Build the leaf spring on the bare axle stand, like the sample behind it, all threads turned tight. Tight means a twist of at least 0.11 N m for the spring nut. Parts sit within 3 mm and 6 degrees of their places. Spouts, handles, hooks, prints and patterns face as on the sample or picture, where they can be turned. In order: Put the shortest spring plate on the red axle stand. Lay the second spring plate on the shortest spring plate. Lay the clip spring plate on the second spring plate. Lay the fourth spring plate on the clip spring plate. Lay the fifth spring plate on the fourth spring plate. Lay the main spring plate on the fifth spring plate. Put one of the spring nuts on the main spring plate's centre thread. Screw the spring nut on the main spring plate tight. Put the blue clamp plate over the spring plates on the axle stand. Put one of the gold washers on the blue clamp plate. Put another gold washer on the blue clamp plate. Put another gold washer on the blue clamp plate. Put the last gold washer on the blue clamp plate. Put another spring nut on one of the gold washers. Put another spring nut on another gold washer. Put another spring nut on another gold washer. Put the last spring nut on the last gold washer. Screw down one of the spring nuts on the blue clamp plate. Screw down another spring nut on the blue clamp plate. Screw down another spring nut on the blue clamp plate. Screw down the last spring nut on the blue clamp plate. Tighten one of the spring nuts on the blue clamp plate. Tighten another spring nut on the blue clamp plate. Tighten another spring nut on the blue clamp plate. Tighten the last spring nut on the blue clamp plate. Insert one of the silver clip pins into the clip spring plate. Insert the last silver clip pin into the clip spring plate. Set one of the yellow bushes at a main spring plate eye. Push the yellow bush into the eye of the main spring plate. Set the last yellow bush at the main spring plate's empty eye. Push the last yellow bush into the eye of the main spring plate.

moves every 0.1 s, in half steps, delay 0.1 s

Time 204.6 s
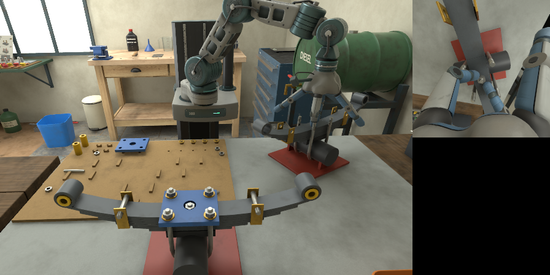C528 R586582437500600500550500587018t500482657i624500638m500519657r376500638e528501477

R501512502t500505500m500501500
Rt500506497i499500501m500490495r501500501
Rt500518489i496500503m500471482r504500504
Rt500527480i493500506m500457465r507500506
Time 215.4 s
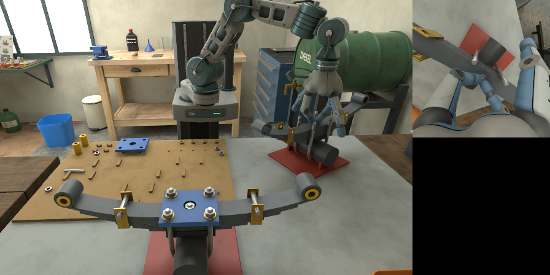C528 R586582436500600500595500531000t500491653i606500652m500509653r396500652e529501478

R498502501500568500500t500522484m500465470r504500503
R498502501500566500500
R501502502501542502500t500523483i497500501m500464468
hold
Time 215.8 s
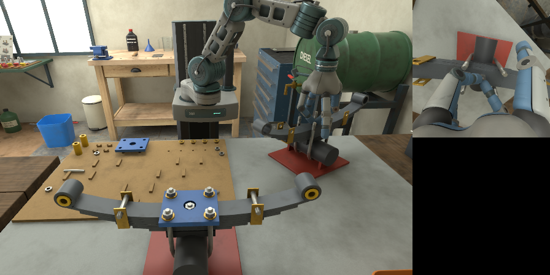C528 R586582436500600500599500486000t500490653i600500655m500509653r400500655e529500479

hold
hold
R501502502500520500500
R501502502500538500500
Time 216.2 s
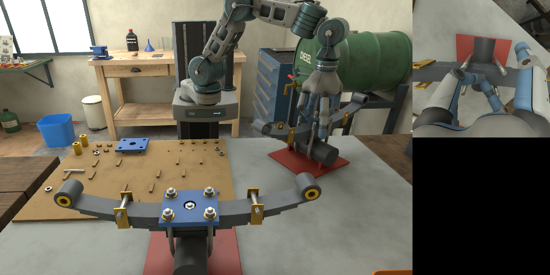C528 R586582436500600500598500482000t500490653i598500655m500509653r400500655e530500478

R501502502500546500500
R501502502500544500500
R501500502500528500500
hold
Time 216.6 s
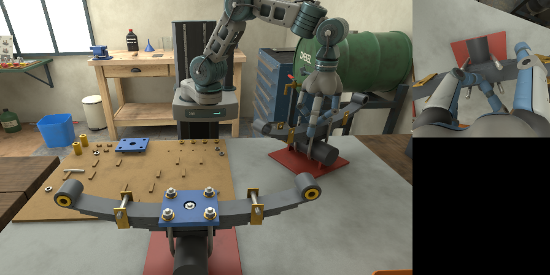C528 R585582437500600500588500452000t500490653i598500655m500509653r400500655e530500479

hold
R503500501502526499500
R503500501502550499500
R503500501500538500500
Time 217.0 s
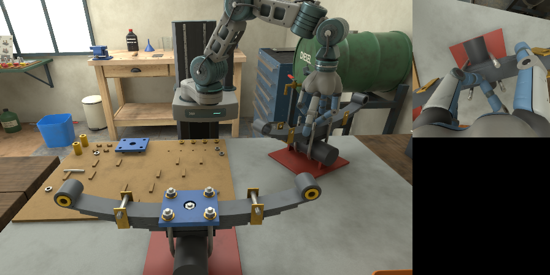C528 R585582437500600501580501440000t500490653i598500655m500509653r400500655e530499479

hold
R503500501499502498500
hold
hold
